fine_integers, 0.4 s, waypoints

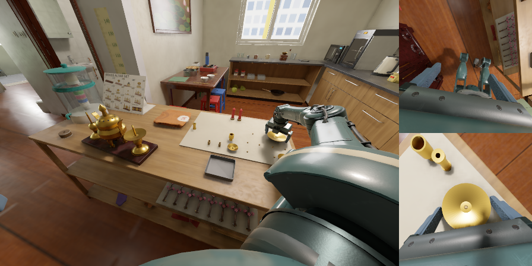R 332 -817 25, 4 -37 -93, -100 -10 0, 110. L 314 160 355, 0 0 -100, 0 -100 0, 110. Base. Head -37 36. Camera 99 -53 518, 65 -49 -59, -60 -80 0
33227,-81713,2480,21122,-19202,4160,11000,31423,15972,35545,31409,20,7,11000,0,0,0,-6459,6290

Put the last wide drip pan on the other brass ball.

33253,-81676,2483,21127,-19199,4158,9400,31418,15980,35545,31410,20,6,11000,18,12,0,-6437,6292
